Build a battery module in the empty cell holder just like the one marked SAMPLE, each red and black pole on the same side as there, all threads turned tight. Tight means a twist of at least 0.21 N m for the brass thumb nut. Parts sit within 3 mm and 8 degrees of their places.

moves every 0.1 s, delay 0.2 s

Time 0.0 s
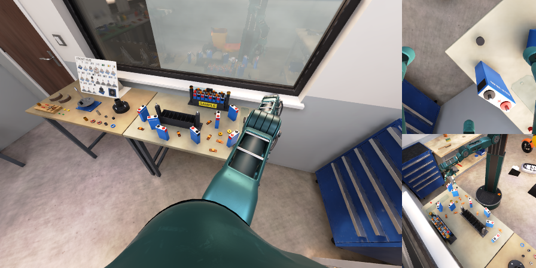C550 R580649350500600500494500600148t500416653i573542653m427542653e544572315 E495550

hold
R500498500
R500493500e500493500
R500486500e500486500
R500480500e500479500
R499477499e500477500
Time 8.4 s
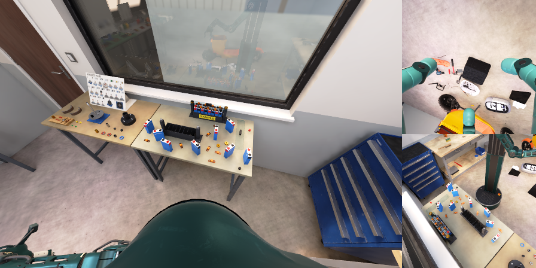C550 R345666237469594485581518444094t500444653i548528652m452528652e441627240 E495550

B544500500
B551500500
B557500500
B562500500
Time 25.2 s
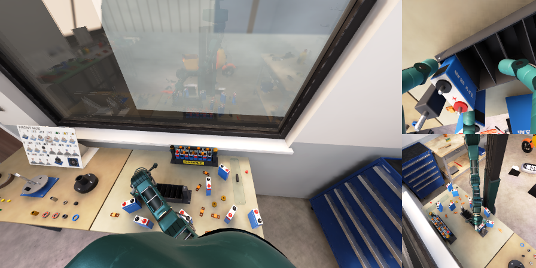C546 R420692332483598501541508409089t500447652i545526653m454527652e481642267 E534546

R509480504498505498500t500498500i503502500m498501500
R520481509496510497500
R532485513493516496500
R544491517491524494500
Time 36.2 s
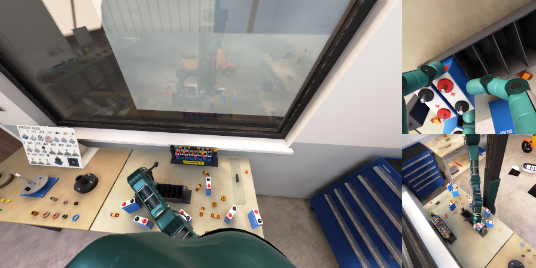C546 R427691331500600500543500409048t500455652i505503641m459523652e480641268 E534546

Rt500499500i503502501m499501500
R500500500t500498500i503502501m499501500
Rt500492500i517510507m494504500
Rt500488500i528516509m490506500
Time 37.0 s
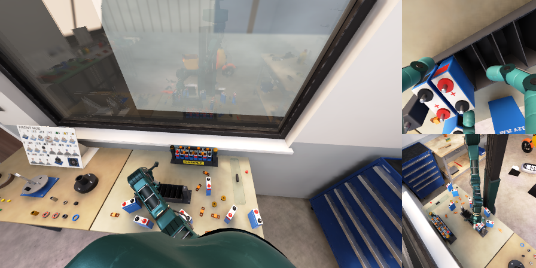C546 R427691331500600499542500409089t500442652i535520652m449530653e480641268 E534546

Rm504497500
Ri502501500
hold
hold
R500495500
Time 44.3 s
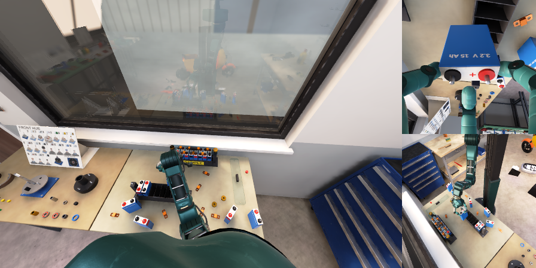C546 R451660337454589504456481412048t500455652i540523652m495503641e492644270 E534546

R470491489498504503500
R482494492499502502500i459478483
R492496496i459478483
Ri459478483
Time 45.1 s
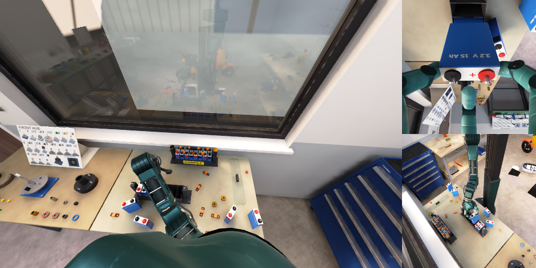C546 R429655330447585505450473418048t500455652i540523652m495503641e483641271 E534546

R501502500500501500500i459478483
R502507501499502500500i459478483
R502513501499502500500i459478483
R500517500i459478483
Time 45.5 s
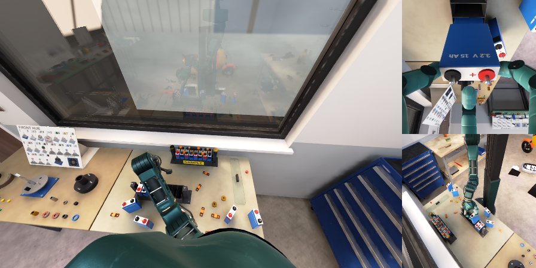C546 R430656331447585505449473418048t500455652i540523652m495503641e483641271 E534546

R499521500500501500500i459479483
R499524499i459479483
R499520499i459479483
R500513499i459479483
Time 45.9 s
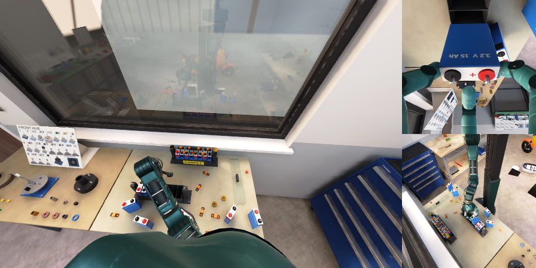C546 R430662331447585505448472419048t500455652i540523652m495503641e485643268 E534546

R501507500i459479483
R501505500i459479483
R502504500i459479483
R504502499i459479483
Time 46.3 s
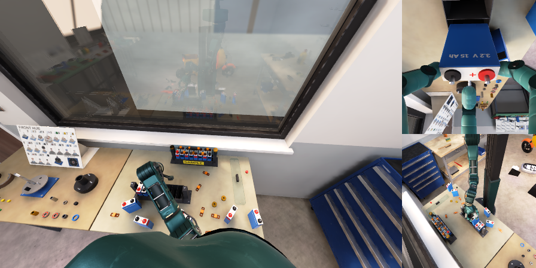C546 R429671331447585505447472419048t500455652i540523652m495503641e487644265 E534546

R505500499i459479483
R504500499i459479483
R500503500500500497500t500532490i459479483
R493506501499500492500i459479483
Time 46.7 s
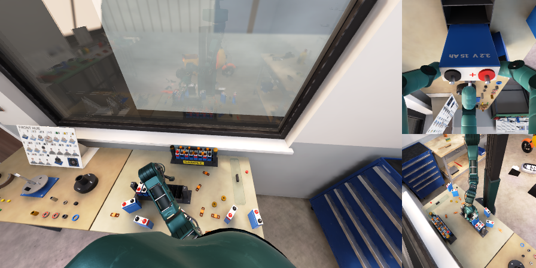C546 R430673331447585505447472420048t500455652i540523652m495503641e488645265 E534546

R487509501499500488500i459479483
R483513501499500485500i459479483
R487516500499500488500i459479483
R494518500i459479483
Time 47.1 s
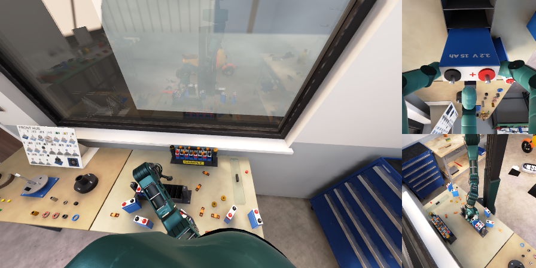C546 R428675331454589505445476420048t500455652i540523652m495503641e483643267 E534546

R500518500500500499500i459479483
R502517499i459479483
R501514499i459479483
R500510499i459479483
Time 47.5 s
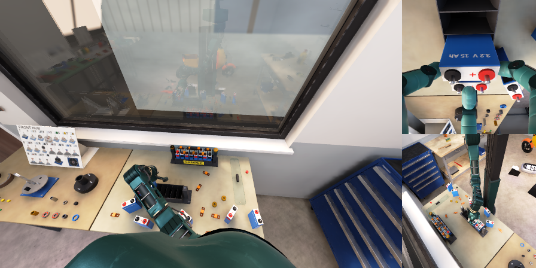C546 R425684331466594503443482420048t500455652i540523652m495503641e479640268 E534546

R500506499i459479483
Ri459479483
Ri458479483
Ri458480483
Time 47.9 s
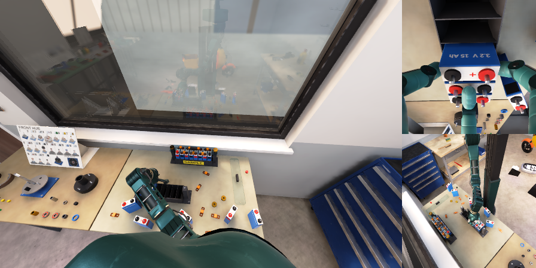C546 R425690331466594503443482420048t500455652i541523652m495503641e479641268 E534546

Ri458480483
R500501500t500517497i477489495
Rt500499500i500500501
Ri501500500m499501500
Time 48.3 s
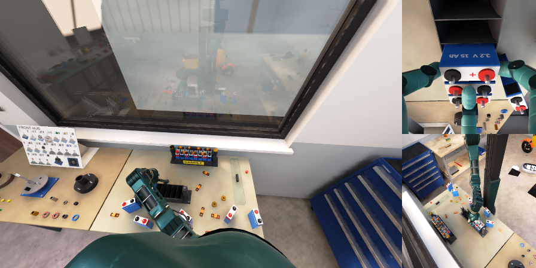C546 R425689331466594503443482420048t500455652i540523652m495503641e479641268 E534546

Rt500499500i501501500
R501501500t500499500i501501500m497502501
Rt500498500i501501500m497502501
Rt500492500i507504500m483510507
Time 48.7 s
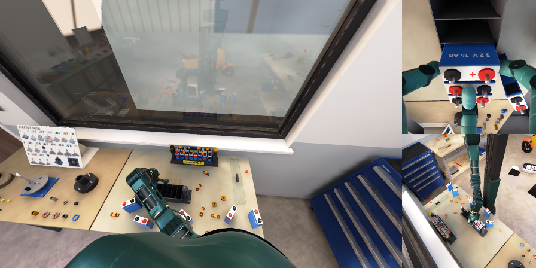C546 R424690332466594503443482420052t500453652i543525653m495503641e479641268 E534546

Rt500488500i510506499m472516509
Rt500493500i507504499m468519508
Rt500499500i501501500m475514505
Rt500504500i497498500
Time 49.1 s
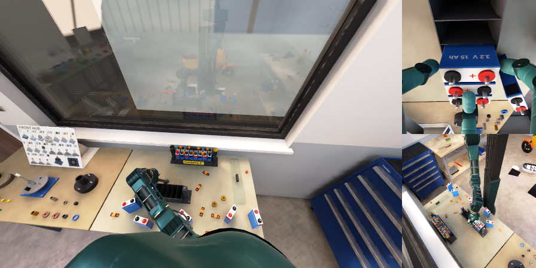C546 R425690331466594503443482420072t500445653i548528653m480511648e479641268 E534546

Rt500504500i496498500m493504500
Rt500503500i496498500m497502500
Rm498501500
Ri498499500
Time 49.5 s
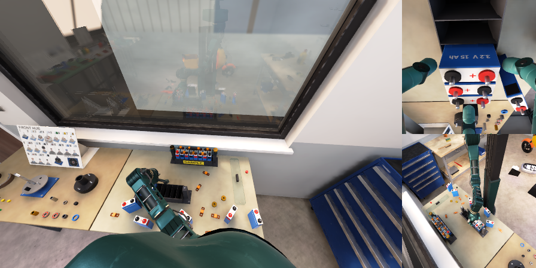C546 R425690331466594503443482420092t500445652i550529652m457525653e479641268 E534546

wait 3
R500496500
R500491500
R500484500
R500477500
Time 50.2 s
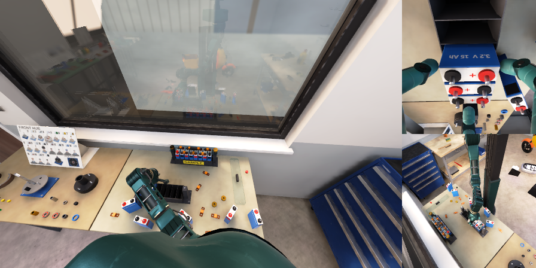C546 R425689331466594503443482420090t500446653i546527652m455526653e479641268 E534546

R500474500
R500475500
R500480500
R500487500
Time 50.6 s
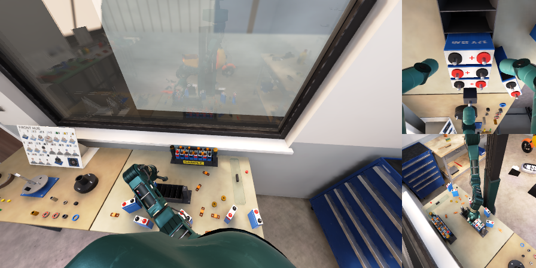C546 R425680331466594503443482420090t500446653i546527652m455526653e478640269 E534546

hold
R500499500
hold
hold
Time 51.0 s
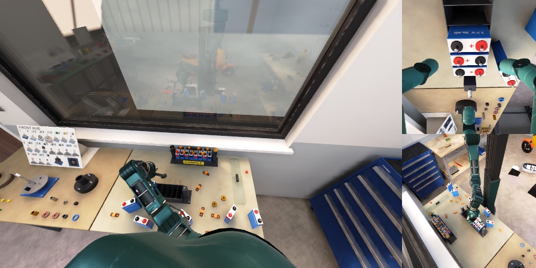C546 R425674331466594503443482420090t500446653i546527652m455526653e477639270 E534546

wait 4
B497500500
B487500500
B473500500
R498499497 B460500500
B450500500
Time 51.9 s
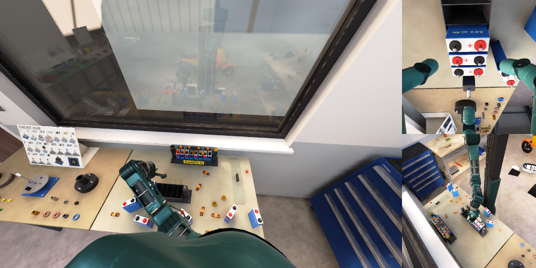C546 R424674331466594503443482420090t500446653i546527652m455526653e476639269 E534546

B443500500
B440500501
B441500501
B446500501
